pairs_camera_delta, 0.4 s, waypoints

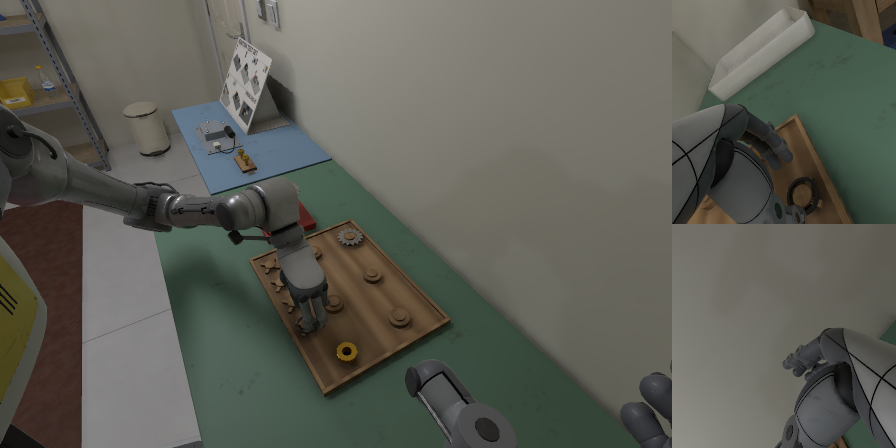R 98 67 145, -11 -61 78, 95 15 26, 104, tips 9 -10 133, 25 112 135, 7 113 135, -11 113 131. L -62 176 717, 5 79 62, -54 -50 68, 47, tips 13 -19 134, 25 -83 135, 7 -82 135, -11 -43 71. Base. Camera 654, -3 -77 -64

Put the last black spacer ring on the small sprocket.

R: position x=+0 y=+0 z=+0 rotation rx=+0.0 ry=+0.1 rz=-0.1 | L: position x=+2 y=+25 z=+22 rotation rx=+0.0 ry=+0.0 rz=-0.2 thumb thumb_x=+0 thumb_y=+0 thumb_z=+0 index index_x=+0 index_y=+0 index_z=+0 middle middle_x=+0 middle_y=+0 middle_z=+0 ring ring_x=+0 ring_y=+0 ring_z=+0
